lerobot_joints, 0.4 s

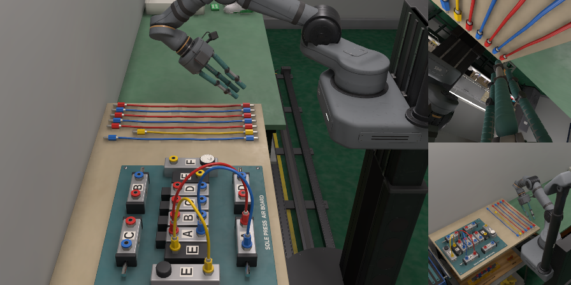R joints 53 -43 61 75 -41 115 -131, 381 -175 62, -76 8 -65, 65 -6 -76, 28. Torso joints 862. Base. Camera 453 1197 853, 0 -81 -59, -100 0 1
{"j1.pos": 52.6, "j2.pos": -43.2, "j3.pos": 61.3, "j4.pos": 74.7, "j5.pos": -40.5, "j6.pos": 114.7, "j7.pos": -130.5, "grip.pos": 22, "t1.pos": 861.8, "forward.pos": 0.0, "left.pos": 0.0, "turn_left.pos": 0.0}

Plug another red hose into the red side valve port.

{"j1.pos": 50.5, "j2.pos": -44.3, "j3.pos": 64.0, "j4.pos": 75.7, "j5.pos": -43.5, "j6.pos": 112.4, "j7.pos": -132.3, "grip.pos": 22, "t1.pos": 861.9, "forward.pos": 0.0, "left.pos": 0.2, "turn_left.pos": 0.0}
